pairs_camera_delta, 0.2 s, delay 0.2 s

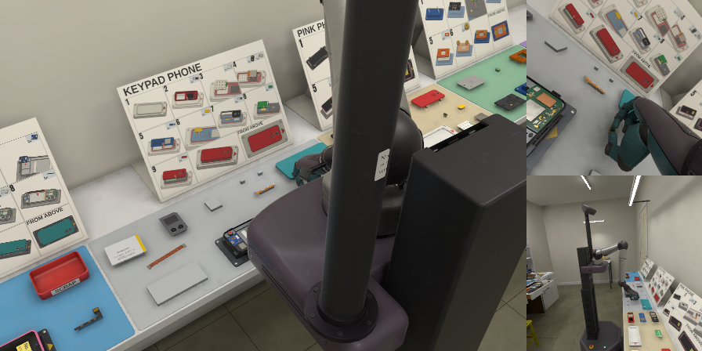R 111 41 1318, 1 74 67, -58 -54 61, 1, tips 18 34 107, 19 56 109, 6 44 67, -9 40 59, -21 40 53. Base. Camera 904, -2 -75 -66

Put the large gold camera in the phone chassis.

position x=-2 y=-7 z=-11 grip=-1 thumb thumb_x=+1 thumb_y=+7 thumb_z=-3 index index_x=+1 index_y=-6 index_z=-3 middle middle_x=+0 middle_y=+1 middle_z=-3 ring ring_x=-1 ring_y=+2 ring_z=-3 little little_x=+0 little_y=+1 little_z=-2 | base forward=+0 left=+0 turn_left=+0.0
